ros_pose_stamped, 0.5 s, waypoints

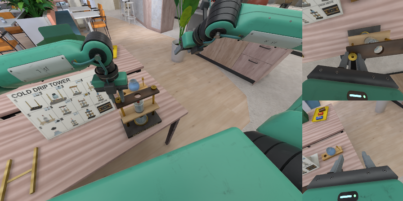R 538 -331 1147, 71 -4 -71, -6 -100 0, 60. L 440 15 1034, 0 0 -100, -17 -98 0, 27. Base. Camera 127 -26 1363, 61 -21 -77, -33 -94 0
right_pose: {position: {x: 0.5383, y: -0.3307, z: 1.1472}, orientation: {x: 0.924, y: -0.028, z: 0.382, w: 0.012}}
right_gripper: {position: 0.0598}
left_pose: {position: {x: 0.4395, y: 0.0149, z: 1.0337}, orientation: {x: -0.996, y: 0.087, z: -0.001, w: 0.001}}
left_gripper: {position: 0.0268}
base: {forward: 0.0000, left: 0.0000, turn_left: 0.000}

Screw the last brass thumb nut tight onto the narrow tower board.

right_pose: {position: {x: 0.5386, y: -0.3309, z: 1.1471}, orientation: {x: 0.924, y: -0.029, z: 0.382, w: 0.012}}
left_pose: {position: {x: 0.4398, y: 0.0143, z: 1.0309}, orientation: {x: -0.816, y: 0.579, z: 0.002, w: -0.001}}
left_gripper: {position: 0.0215}
